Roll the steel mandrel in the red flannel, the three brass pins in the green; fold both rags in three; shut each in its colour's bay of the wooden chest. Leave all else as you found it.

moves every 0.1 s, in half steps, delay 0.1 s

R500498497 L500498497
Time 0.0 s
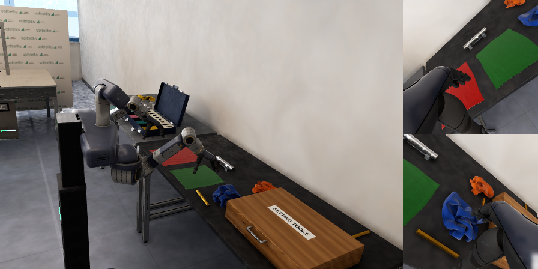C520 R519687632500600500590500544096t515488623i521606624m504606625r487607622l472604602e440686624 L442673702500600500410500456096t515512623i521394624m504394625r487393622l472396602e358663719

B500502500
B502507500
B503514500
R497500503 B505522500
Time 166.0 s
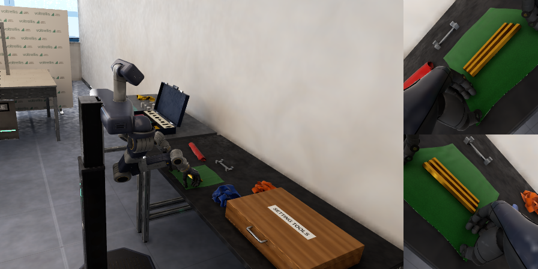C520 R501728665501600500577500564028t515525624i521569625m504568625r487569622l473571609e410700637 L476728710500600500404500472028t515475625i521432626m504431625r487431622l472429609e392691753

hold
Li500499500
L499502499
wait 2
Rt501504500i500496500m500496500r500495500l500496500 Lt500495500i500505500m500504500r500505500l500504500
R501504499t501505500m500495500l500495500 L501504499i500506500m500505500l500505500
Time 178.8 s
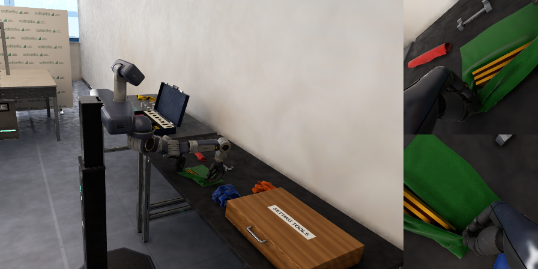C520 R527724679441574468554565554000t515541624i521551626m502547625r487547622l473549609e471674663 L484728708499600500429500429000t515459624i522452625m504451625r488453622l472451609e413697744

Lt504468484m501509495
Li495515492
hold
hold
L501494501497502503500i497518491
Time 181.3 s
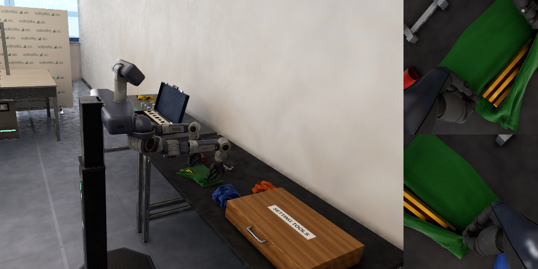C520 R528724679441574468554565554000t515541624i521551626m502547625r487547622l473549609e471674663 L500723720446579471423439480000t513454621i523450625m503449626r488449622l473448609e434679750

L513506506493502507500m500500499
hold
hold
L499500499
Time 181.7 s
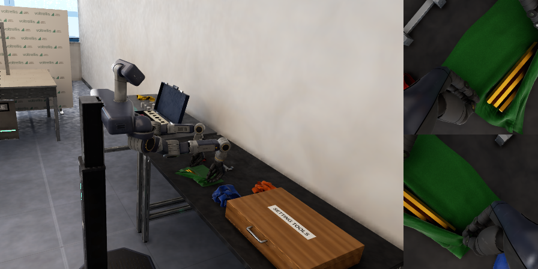C520 R528724679441574468554565554000t515541624i521551626m502547625r487547622l473549609e471674663 L502724722441575468426435484000t513455621i523450625m503449626r488449622l473448609e436678748

L499500499
L497498497t501502501i501499501l500499500
L494492495505498497500t501507502i501495502m500496501r500496500l499495500
L488484492509494492500t500516502i501486502m499488501r500489500l499489501
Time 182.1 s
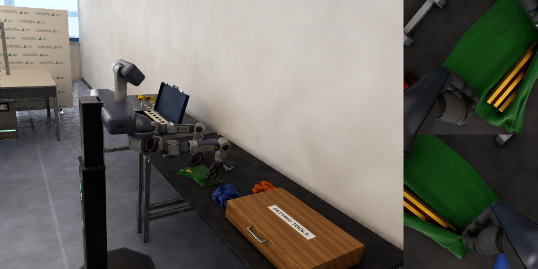C520 R528724679441574468554565554000t515541624i521551626m502547625r487547622l473549609e471674663 L502723722443576469425436482000t513457622i523448626m503448626r488448622l473446609e436678749

L482474487515490486500t500520502i500486500m500484500r500486500l500484500
L478470483519488482500i499485500m501488499l500489500
L476472482520488480500t501508500i499488499m501491499r500491500l501493499
L476478482519486482500t501503501i499493499m501496500r500494500l500495500
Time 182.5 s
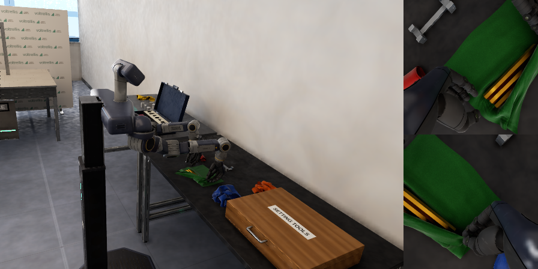C520 R527724679441574468554565554000t515541624i521551626m502547625r487547622l473549609e471674663 L498718719456586475420449468029t513476623i523432627m503433625r488434622l472432609e429681751

L475488480519486482500i499498499e481506507
L475494477519484482500t501500501
L473498473516482482500t501499500i499501499
L470498471516482482500
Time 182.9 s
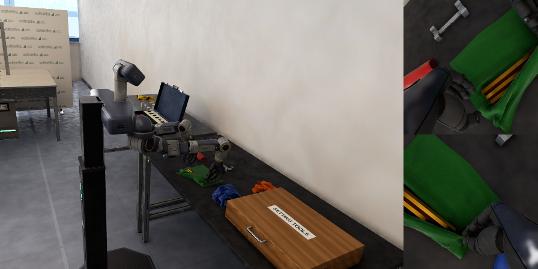C520 R528724679441574468554565554000t515541624i521551626m502547625r487547622l473549609e471674663 L493717715471594483419467452031t514477624i522430626m504430626r488430622l472428610e424684752

L470500468516482482500
L470502468516482482500
L474502469516482482500
L476502470515482484500
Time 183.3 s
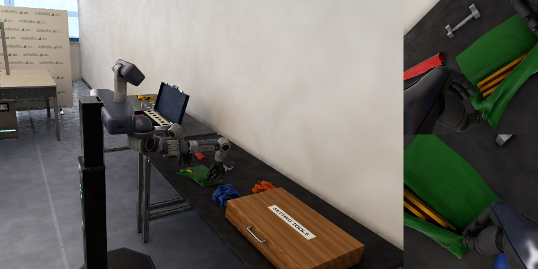C520 R527724679441574468554565554000t515541624i521551626m502547625r487547622l473549609e471674663 L488717709487599492424485437030t515476624i521431625m504430626r488430622l472428610e422689749

L479504473515482484500
L485506478513482482500
L491508486509488487500e505504491
L495506493
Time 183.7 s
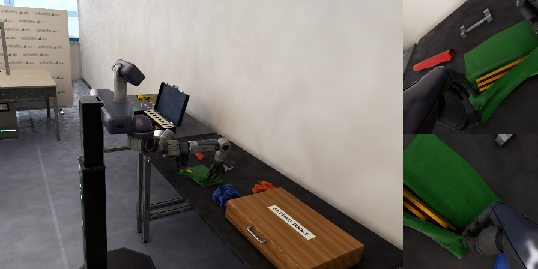C520 R528724679441574468554565554000t515541624i521551626m502547625r487547622l473549609e471674663 L485718705500600500431500428030t515476624i521431625m504430626r488430622l472428610e423691746

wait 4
L499500499
hold
hold
hold
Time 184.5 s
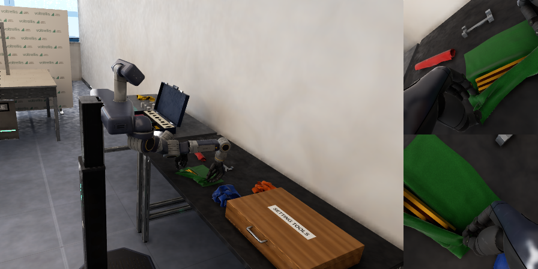C520 R528724679441574468554565554000t515541624i521551626m502547625r487547622l473549609e471674663 L485719705500600500431500428030t515476624i521431625m504430626r488430622l472428610e423691746

L499500499
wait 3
Lt500496500i500505500m500506500r500505500l500505500
hold
Lt500496500i500505500m500506499r500505500l500505500
Lt500496500i500505500m500506499r500505500l500506500
Li500505500m500506500r500505500l500506500
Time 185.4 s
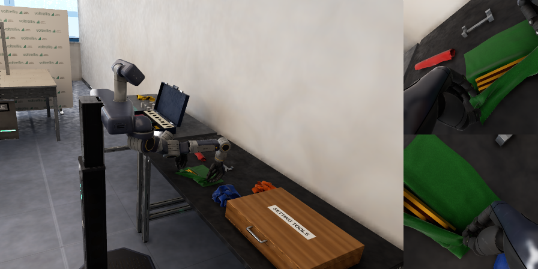C520 R528724679441574468554565554000t515541624i521551626m502547625r487547622l473549609e471674663 L485719705500600500431500428021t515472624i521436625m504437625r488435622l472433610e423691746

Lt500497500i500505500r500505500l500506500
Lt500496500i500505500m500505500r500505500l501506500
Lt500496500i500505500m500505500r500505500l501506500
Lt500496500i500505500m500505500r500505500l500506500
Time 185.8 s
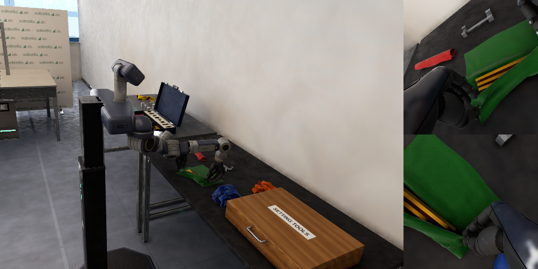C520 R528724679441574468554565554000t515541624i521551626m502547625r487547622l473549609e471674663 L485719705500600500431500428011t515468624i521442626m504443625r488441622l472441610e423691746

Lt500496500i500506500m500505500r500505500l500505500
Lt500496500i500505500m500504500r500505500
L500500497t500496500
L500502497t500496500
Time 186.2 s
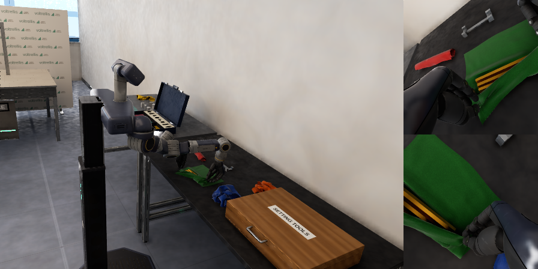C520 R528724679441574468554565554000t515541624i521551626m502547625r487547622l473549609e471674663 L485719705500600500431500428000t515463624i521448626m504449626r488448622l472447610e423691746

L497502497t500496500
L499502499t500495500
L499500499t500497499i500503499m500501499
L499500499t501493497i499505498m501502499
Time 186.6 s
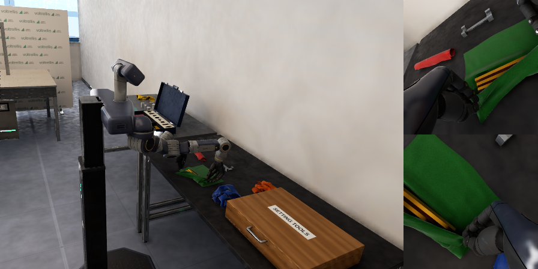C520 R528724679441574468554565554000t515541624i521551626m502547625r487547622l473549609e471674663 L485720704500600500431500428000t515460625i521448626m504450625r488449622l472447610e423691746

Lt501494498
Lt500497499i499503499m500501500
Li500503499
hold
L499498499501502499500t501498499i500501499m500498500r500499500l500498500
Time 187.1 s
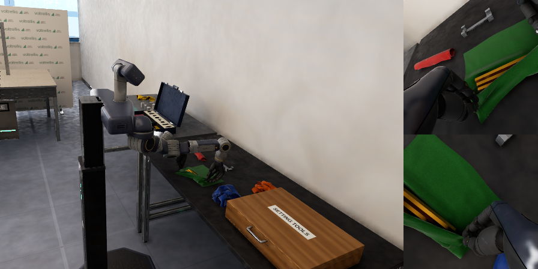C520 R528724679441574468554565554000t515541624i521551626m502547625r487547622l473549609e471674663 L485720704500600500431500428000t515459624i521449626m504451625r488449622l472447610e423691746

L496500499501508499500t501506500i500491501m500493500r499492500l500495500
L494500500500512497500t500514501i500486501m499480503r500488500l499486500
L494500500500512497500t500516501i500487500m500486501r500483500l500485500
L496500499500512497500i500488499m500488499r501489500
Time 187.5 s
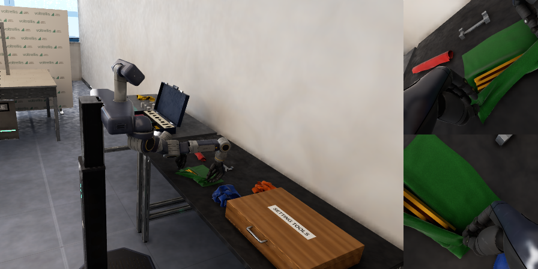C520 R528724679441574468554565554000t515541624i521551626m502547625r487547622l473549609e471674663 L484720705502600501426502433019t515470625i521438626m503435627r487437622l472435610e420691748

L496500499499512499500i500493499m501495498r500493500l501493499
L497502500499512499500
L497502500500512497500
L499504499500510497500l500499500
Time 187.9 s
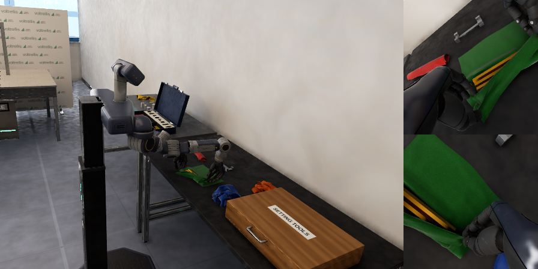C520 R528724679441574468554565554000t515541624i521551626m502547625r487547622l473549609e471674663 L484721705503600500420502440030t515475625i521431625m504431625r487431622l473429609e416690750

L499508499
L499514499
L500518497
L500522497
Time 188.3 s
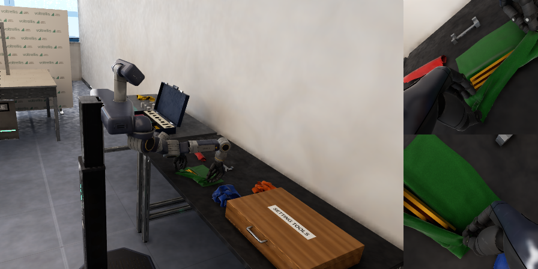C520 R528724679441574468554565554000t515541624i521551626m502547625r487547622l473549609e471674663 L484724705504600499419503442030t515476625i521431625m504430625r487430622l473428609e414691751

L500526497e492502503
L499522499
L499510499
hold
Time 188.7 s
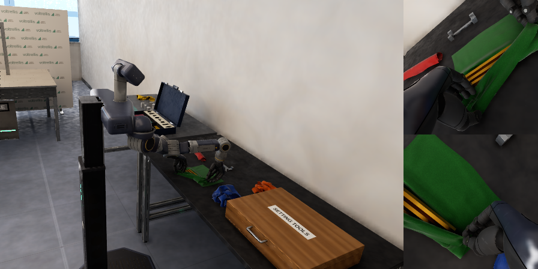C520 R528724679441574468554565554000t515541624i521551626m502547625r487547622l473549609e471674663 L484728705504600499419503442030t515476625i521431625m504430625r487430622l473428609e412691751

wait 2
L499502499
hold
Lt500500499
L500504497
hold
Lt501501500
Lr500502500l500502500
Lt501496500i500502500m500501500r500505500l500505500
Lt501492499i500504499m500502499
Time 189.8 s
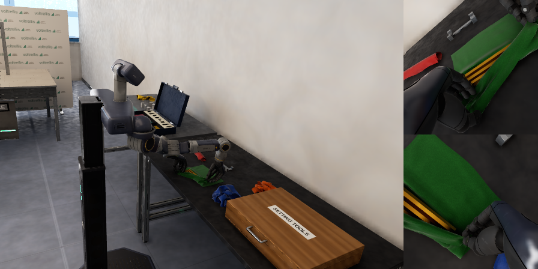C520 R527724679441574468554565554000t515541624i521551626m502547625r487547622l473549609e471674663 L484728705504600499419503442030t514475624i521431625m504430625r487431622l473429609e412691750

Lt501490498i500505499m500503499
Lr500502500l500502500
Lt500498500r500502500l500502500
Lt500503501i500500501l500502500
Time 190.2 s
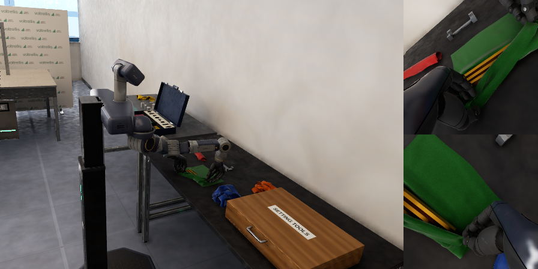C520 R528724679441574468554565554000t515541624i521551626m502547625r487547622l473549609e471674663 L484729705504600499419503442017t515466622i521436624m504433624r487436622l472433609e412692750

Lt500502501l500502500
L499502499t500496499i500503499m500503500r500501500
Lt501492498i500505498m500504500r500502500l500502500
Li500505499
Lt501495499m500502500r500502500
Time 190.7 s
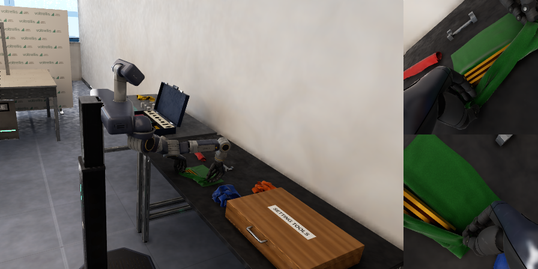C520 R527724679441574468554565554000t515541624i521551626m502547625r487547622l473549609e471674663 L484729705504600499419503442010t516462621i521439623m504436624r487438622l472436609e412692750

L499502499t500497500i500503500m500502500r500502500l500502500
Lt500497500r500502500l500502500
L497504497i500503500m500502501r500502500l500502500
Lt500497499m500502500r500502500l500502500
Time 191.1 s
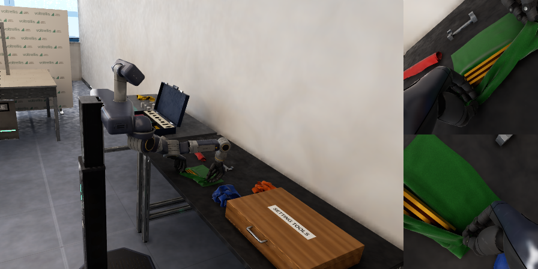C520 R527724679441574468554565554000t515541624i521551626m502547625r487547622l473549609e471674663 L484729705504600499419503442003t516458621i521442624m504439623r487440622l472439609e412692750

Li500503499m500502500r500502500l500502500
L498504496t500497499m500502500r500502500l500502500
Lr500502500l500502500
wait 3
Lt500497499i499503499m500501500
hold
hold
L497506497
L499504499
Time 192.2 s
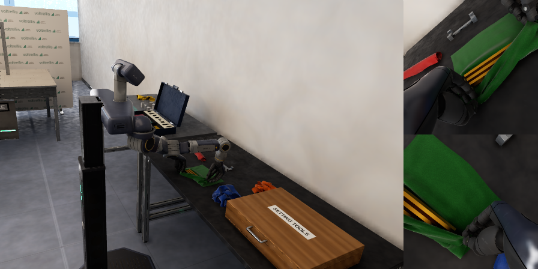C520 R527724679441574468554565554000t515541624i521551626m502547625r487547622l473549609e471674663 L484729705504600500419503442001t516458621i520443623m504441623r487444622l472442609e412692750

hold
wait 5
L499496499t500494498i500504499m500502500
L499494499497502503500t500493498i500505499
L501490499496504504500t501493498i500506499m500503500r500501500l500501500
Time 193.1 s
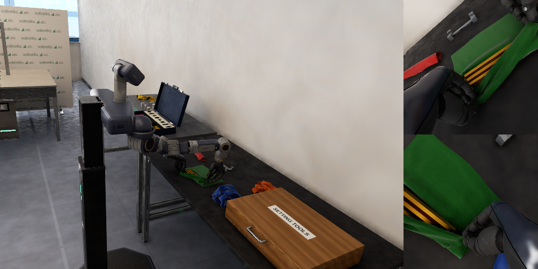C520 R528724679441574468554565554000t515541624i521551626m502547625r487547622l473549609e471674663 L484728705503600499418502442000t516457621i521442624m504442624r487444622l472442609e412692751

L503488500496504507500t501492497i500507498
L503488503496504510500i500508498m500503500r500502500l500502500
L504488504496504510500t501491497
L506488505496502510500r500502500
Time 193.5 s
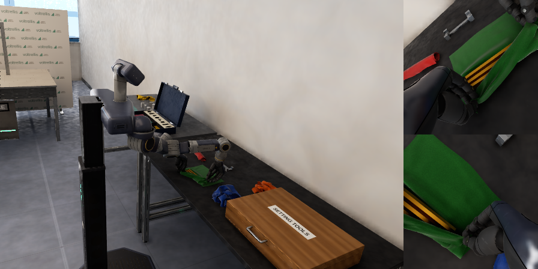C520 R528724679441574468554565554000t515541624i521551626m502547625r487547622l473549609e471674663 L485726706496600496417494445000t516457621i521443625m504445624r487446622l472444609e414690751

L507488507496502510500t501490496i499508497m500502499l501502500
L507490507496504510500t501490496i499509497r500502500
L507492507498504509500m500503499
L504494504499502504500
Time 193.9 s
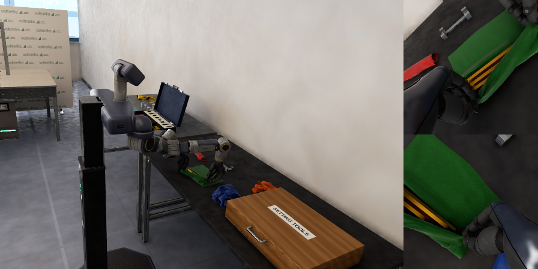C520 R528724679441574468554565554000t515541624i521551626m502547625r487547622l473549609e471674663 L486724707489599493416487447000t516457622i521443625m504445624r487447622l473445609e416689752

hold
Lt501489496l500501500
Li499510497
hold
Lr500501500
Lt501488495m500503499
L500498497i500510496l500501500
L503496500499502504500
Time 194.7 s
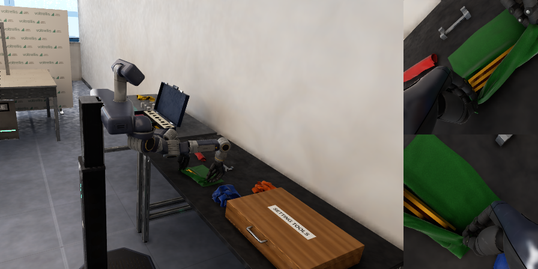C520 R528724679441574468554565554000t515541624i521551626m502547625r487547622l473549609e471674663 L487724708488599493416486447000t516457622i520443625m504446624r487449622l473447609e417688752

L506496505496504507500
L510494509493508507500
L513494512491510510500
L515492513491510513500
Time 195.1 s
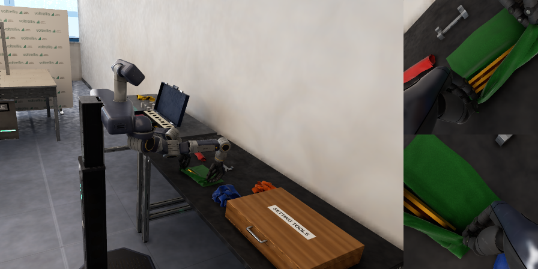C520 R528724679441574468554565554000t515541624i521551626m502547625r487547622l473549609e471674663 L488723709482598490415480451000t516457622i521444625m504447624r487449622l473447609e418686753

L515494510491510513500
L515496510492510512500
L513498512491510510500
L512498511489508512500e516482506
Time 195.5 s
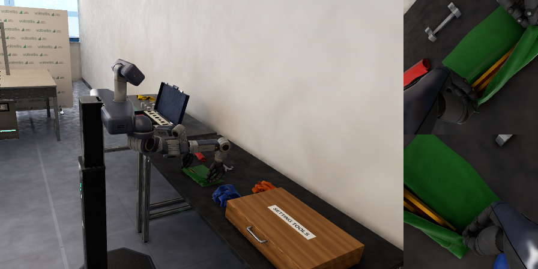C520 R528724679441574468554565554000t515541624i521551626m502547625r487547622l473549609e471674663 L492722712472595485414468460000t516457622i521444625m504447624r487449622l473448609e421683754

L513500509489508512500
L513500509489508512500
L515500510488506513500
L513502509490506515500
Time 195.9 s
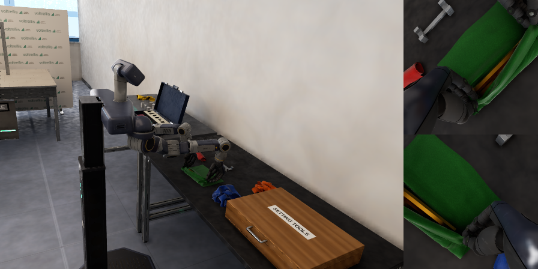C520 R528724679441574468554565554000t515541624i521551626m502547625r487547622l473549609e471674663 L494722715461590479416456468000t516457622i521444625m504447624r487449622l473448609e425680754

L513502509491506513500
L516502509489506512500
L518502510489506512500
L518504513491504513500
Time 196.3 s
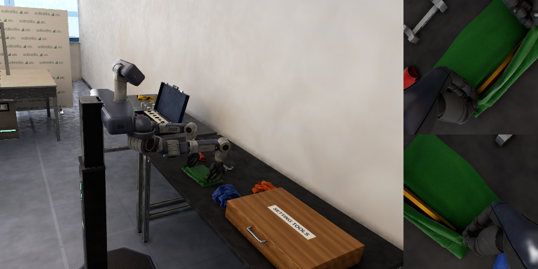C520 R528724679441574468554565554000t515541624i521551626m502547625r487547622l473549609e471674663 L498723717451583474420445477000t516457622i521444625m504447624r487449622l473448609e430678753

L518506513491502513500
L515506508491502510500
L510502504493502507500
L504500501
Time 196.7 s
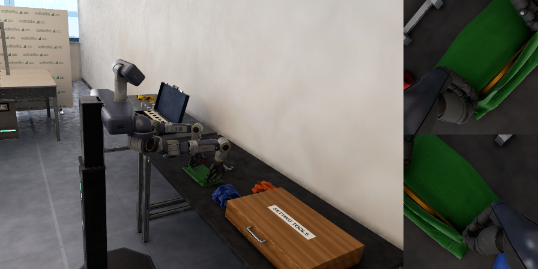C520 R528724679441574468554565554000t515541624i521551626m502547625r487547622l473549609e471674663 L501724719443576469425436483000t516457622i521444625m504447624r487449622l473448609e435676751

hold
hold
L501500501
R501500499 L503500503
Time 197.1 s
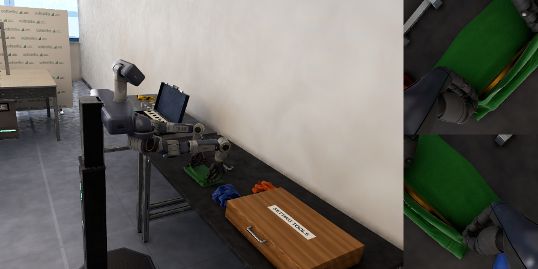C520 R528724679441574468554565554000t515541624i521551626m502547625r487547622l473549609e471674663 L502724720442575469425436483000t516457622i521444625m504447624r487449622l473448609e436676751

R506500500 L507498504
R507498501 L507498504
R507498501500502500500 L507498504
R506498502 L509498505
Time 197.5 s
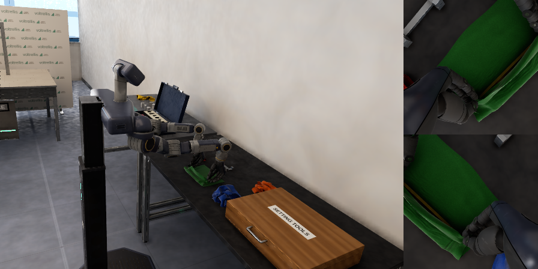C520 R529724680441574468554565553000t515541624i521551626m502547625r487547622l473549609e472673662 L503724721442575469425436483000t516457622i521444625m504447624r487449622l473448609e437675750

R507498501 L509500505
R507500501 L509500505
R507500501 L509498505
R507498501 L507498504499500501500
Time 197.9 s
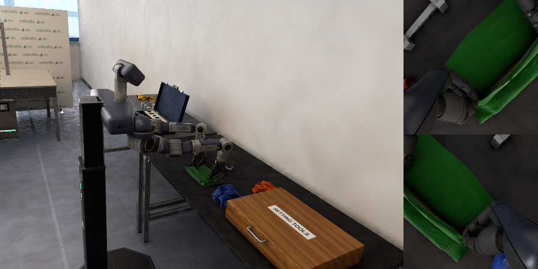C520 R531724681441574469554565553000t515541624i521551626m502547625r487547622l473549609e475672662 L506724722442575469425436483000t516457622i521444625m504447624r487449622l473448609e439674749

R507498501 L507500504
R506498500 L509500505
R506498500 L509498505
R506498502499500499500 L507498504
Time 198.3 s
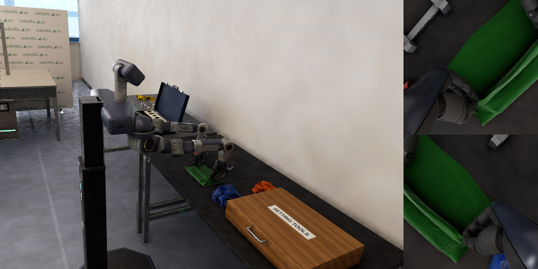C520 R533724681441574468554566553000t515541624i521551626m502547625r487547622l473549609e476671661 L508724724441575468426435484000t516457622i521444625m504447624r487449622l473448609e441672748

R504500501 L506498502
R503500500 L504498501
hold
hold
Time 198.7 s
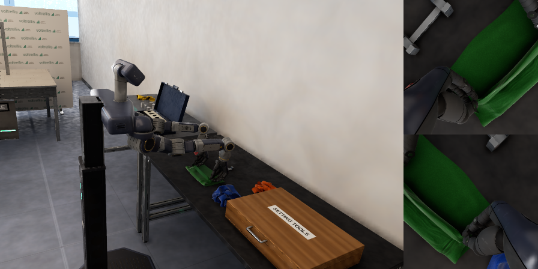C520 R534724682441574468554566553000t515541624i521551626m502547625r487547622l473549609e478670661 L509724725441575468426435484000t516457622i521444625m504447624r487449622l473448609e442672748

hold
R503500500t504529486i498482492m502494496r500502500l499501500 L503502503t501490496i499508497m500501500r500499500l500498500
R509500502503500500500t502513494i499495497m501503498r500507500l499505500 L509502505t500500499i500501499m500495501r500493500l499493501
R517496505503500497500t500494499i500510499m500515500r500520502l498519501 L516496506503500497500t499511502i500493500m500489501r500486501l499490500
R520492507504500493500t500486500i500514499m501516500r500514500l499517500 L520492507505500494500t499515502i500490500m500488501r500489500l499489500
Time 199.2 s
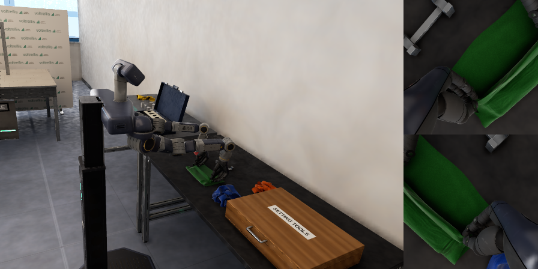C520 R535724683441575469554565553000t515542624i521553626m503549625r487551622l472552609e480669660 L511724726442575468426435483000t516458622i521443625m504445624r487445622l472444609e443671747

R520486507506500490500t500483501i500514499m501514500r501507499l501513500 L519488509505500491500t499515503m500491501r500492500l499490500e510482501
R517484507508500488500t500488501i500509500m502509500r500505498l502505499 L517484507506500487500t500508501r500495499l501493500
R515480508508500485500t500496500i500503500m501504500 L515480508508500485500r500497500
R510478506508500485500 L512476505508500485500r500498500
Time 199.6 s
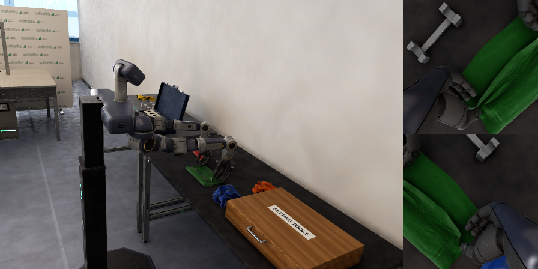C520 R540722685447580472559558556025t515526624i521567625m504566625r488564621l472568609e479668661 L516722728448580472421442481024t515473625i521434625m504434625r487434622l472432609e443668748

R504476501508500485500t500501500i500499500 L504476501508500485500
R498476496508500485500 L499476499509500484500
R496474496509500484500 L496474496509500484500
R493472496509500484500 L494472495509500484500
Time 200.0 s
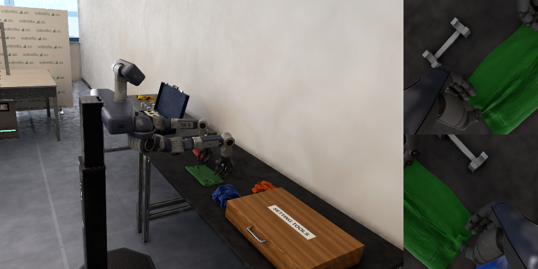C520 R542717685457587477565547559025t515527624i521566625m504566625r487567621l473569609e473670664 L517717729458588477415453477024t515473624i521434625m504434625r487433622l473431609e439669752

R493472496509500484500 L493472496509500484500
R494472495509500484500e471504512 L493472496509500484500
R494470495509500484500 L494470495508500485500
R491470495508500485500 L493470493508500485500
